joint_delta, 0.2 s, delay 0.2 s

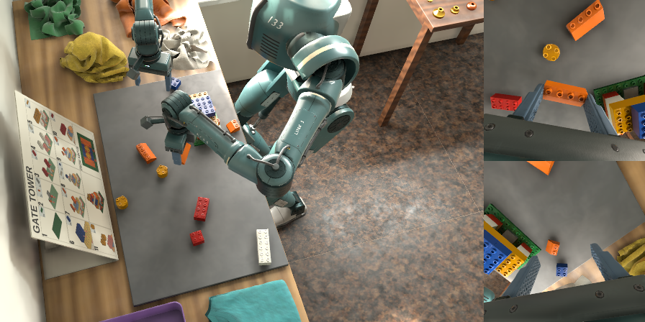R joints 93 25 -93 101 -87 88 19, 435 -58 133, 0 0 -100, 84 -55 0, 82. L joints 81 44 -84 110 84 -92 29, 429 170 102, 0 0 -100, -59 -81 0, 63. Torso joints 342. Base. Camera 626 932 1373, -23 -45 -86, -92 38 5

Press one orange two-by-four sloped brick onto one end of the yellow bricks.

R482518487454480483509500 L524458491614523489301490 T501 B500500500
